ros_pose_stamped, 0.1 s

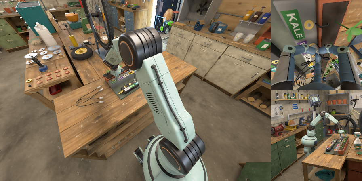R 626 -75 964, 39 -27 -88, 74 -48 47, 9, tips 0 -12 128, 10 9 132, -9 8 132. Base. Camera 31 166 1511, 50 -37 -78, -60 -80 0
pose: {position: {x: 0.6257, y: -0.0746, z: 0.9642}, orientation: {x: 0.853, y: 0.463, z: 0.109, w: 0.216}}
gripper: {position: 0.0085}
thumb: {thumb_x: 0.0000, thumb_y: -0.0116, thumb_z: 0.1280}
index: {index_x: 0.0098, index_y: 0.0086, index_z: 0.1322}
middle: {middle_x: -0.0087, middle_y: 0.0084, middle_z: 0.1317}
base: {forward: 0.0000, left: 0.0000, turn_left: 0.000}

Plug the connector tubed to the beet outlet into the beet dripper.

pose: {position: {x: 0.6243, y: -0.0762, z: 0.9581}, orientation: {x: 0.854, y: 0.464, z: 0.101, w: 0.212}}
gripper: {position: 0.0005}
thumb: {thumb_x: 0.0000, thumb_y: -0.0082, thumb_z: 0.1277}
index: {index_x: -0.0038, index_y: -0.0022, index_z: 0.1233}
middle: {middle_x: 0.0028, middle_y: -0.0017, middle_z: 0.1234}
base: {forward: -0.0001, left: -0.0002, turn_left: 0.000}
